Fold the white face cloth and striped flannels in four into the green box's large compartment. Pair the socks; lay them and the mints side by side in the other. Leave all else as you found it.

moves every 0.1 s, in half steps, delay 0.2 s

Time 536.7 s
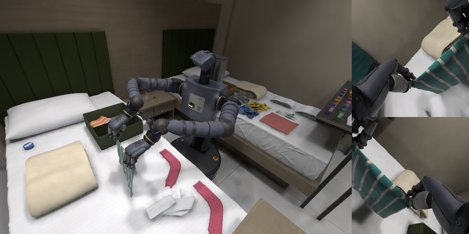C534 R428649420479598492432480429000t516540625i522553626m502550626r487547622l472549609e433612520 L459647378486597482588521543000t516459625i523445627m505447625r487453621l472451609e566615410

R501520504 L505518497
R498520504 L507518495
R498518504 L508520497
R501518504 L508520497
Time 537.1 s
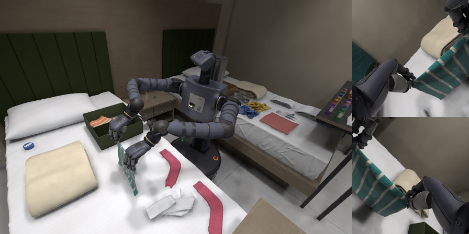C534 R429652420479597492432480429000t516540625i522553626m502550626r487547622l472549609e433613520 L459650378486597482588521543000t516459625i523445627m505447625r487453621l472451609e566617409

R507518510 L514518502500498497500
R514518517503500498500 L519516509
R517516520505500497500 L522514511501500494500
R517516520505502497500 L524516513501500494500
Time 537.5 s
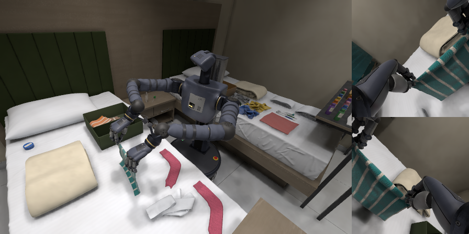C534 R429655421479597492432480429000t516540625i522553626m502550626r487547622l472549609e433615520 L460654379486597482588521543000t516459625i523445627m505447625r487453621l472451609e568619409

R515516518503502498500 L524516513501500494500
R517516517503500498500e497498507 L522516511501498494500
R518516519505500497500 L522516511502498496500e521496495
R517518520505502497500 L524518513502500496500
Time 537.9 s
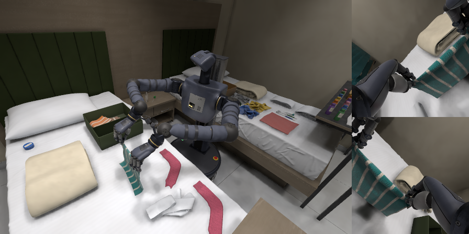C534 R434659425481598495432483429000t516541625i522553627m502550626r487547622l472549609e432616522 L464657383489598484589517543000t516459625i523445627m505447625r487453621l472451609e572619407

R521524522505502497500 L528522515503500493500
R525530522505500497500 L530530515503498493500
R526534523507500495500 L530534515503500493500
R526534523507500495500 L532534517503500493500
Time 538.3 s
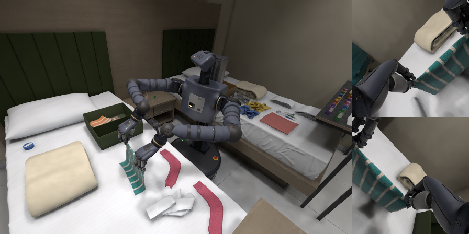C534 R439663429484599497431487429000t516541625i522553627m502550626r487547622l472549609e432617523 L469661386492599485589514543000t516459625i523445627m505447625r487453621l472451609e575619406

R526534523507500495500 L532534517503500493500
R526534523505500497500 L532534517503498493500
R526534523504502495500 L532534517501498492500
R526534523505502494500e500506500 L533534516501500492500
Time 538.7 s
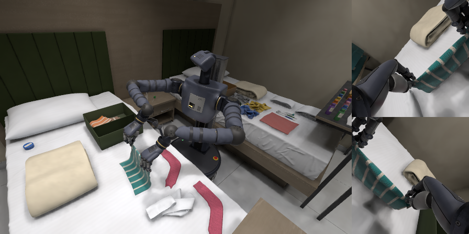C534 R445669433487599501431492428000t516541625i522553627m502550626r487547622l472549609e431619523 L475668391496599487590509544000t516459625i523445627m505447625r487453621l472451609e580622405

R526534523507500495500 L532534517503500493500e519506496
R528534522507500495500 L532534517503500493500e522504497
R528536522505500497500 L532534514503500493500
R525536522505500497500 L530534515503498493500
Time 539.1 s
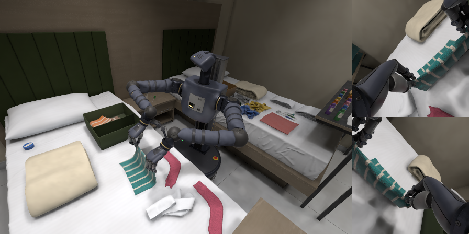C534 R451676438490599504431496428000t516541625i522554627m502550626r487547622l472549609e431621523 L481675395501599489590504544000t516459625i523445627m505447625r487453621l472451609e584624404

R515520514 L520520508
L510508500500500497500
R501504504
hold
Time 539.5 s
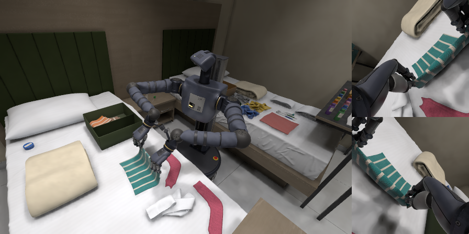C534 R456682441493600506431500428000t516541625i522554627m502550626r487547622l472549609e431624523 L486680399504600491590501544000t516459625i523445627m505447625r487453621l472451609e587625404

hold
hold
hold
R489508498503502498500 L493508490500500497500
R481514494505504497500 L484516487
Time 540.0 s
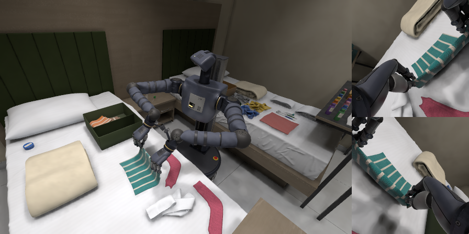C534 R457682441493600506431500428000t516541625i522554627m502550626r487547622l472549609e431624523 L487680399504600491590500544000t516459625i523445627m505447625r487453621l472451609e587625404

R477516492505504497500 L480520485501498494500
R479516491503502498500 L480518482501498494500
R479514491503502498500 L480516482501500494500
R477516492505504497500 L481518484501500494500
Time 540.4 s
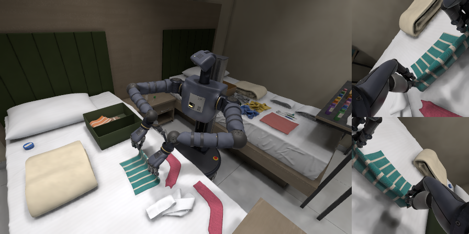C534 R453684440496599509429503429000t516541625i522554627m502550626r487547622l472549609e431625522 L483683397507599493590497544000t516459625i523445627m505447625r487453621l472451609e583626404

R477518492505504497500 L481520484501500494500
R477520492507504495500 L480520482503500493500
R479518491507502495500 L480520482503500493500
R478518489505502494500 L480520482501498492500
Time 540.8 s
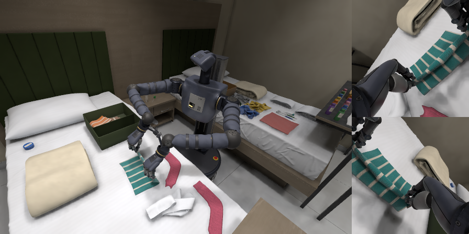C534 R449687437498599511428506431000t516541625i522554627m502550626r487547622l472549609e432626521 L479686395510599494590494544000t516459625i523445627m505447625r487453621l472451609e576628406

R478520489505502494500 L480520482501498492500
R476520490507504495500 L480522482503500493500
R477520492507504495500 L480522482503500493500
R479518491505502494500 L481520484501500492500
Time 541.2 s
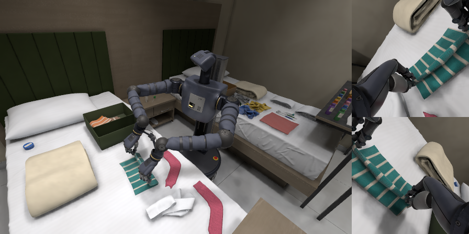C534 R445691435503599516428513432000t516541625i522554627m502550626r487547622l472549609e432628520 L473691392516599497589487544000t516459625i523445627m505447625r487453621l472451609e568630408

R480518492504502495500 L484518484501500492500
R484518494505502497500 L487518485501498494500
R488518496 L490518485502498496500
R488518496503500498500 L490518485
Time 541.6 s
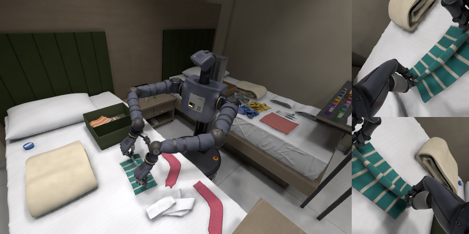C534 R441695432508598519427519434000t516541625i522554627m502550626r487547622l472549609e434630517 L469695389521598500588481543000t515459625i523445627m505447625r487453621l472451609e560632412

R485518496505502497500 L490518485499500496500
R485518496505502497500 L491518487500498493500
R488520496503500498500 L490518485501498494500
R486520498503502498500 L490518485501498494500
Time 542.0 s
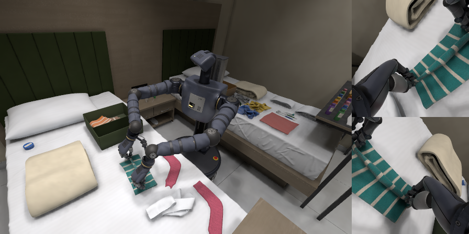C534 R439698431510597522427522435000t516541625i522554627m502550626r487547622l472549609e435632515 L466698387523597501587478543000t515459625i523445627m505447625r487453621l472451609e554635416

R486520498505502497500 L490518485
R486518498 L491516487499500496500
L497510490
R494506502
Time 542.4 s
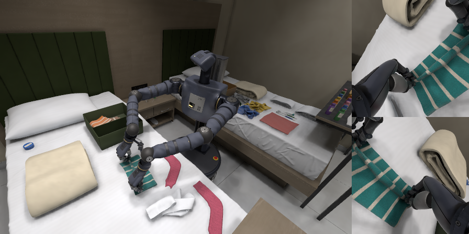C534 R436701430513596524428526436000t516541625i522554627m502550626r487547622l472549609e436634513 L463702385526596503586475544000t515459625i523445627m505447625r487453621l472451609e546637421

hold
hold
Ri496472486r500501500l500501501 Li496527487
Rt503529485i498482492m503495496r500507501l498506501 Lt503471485i497517492m499504496r499494501l499494501
R498502504t500502497i499503499m502511500r499516501l498516502 Lt501498496i498495499m499490499r500486501l498486502
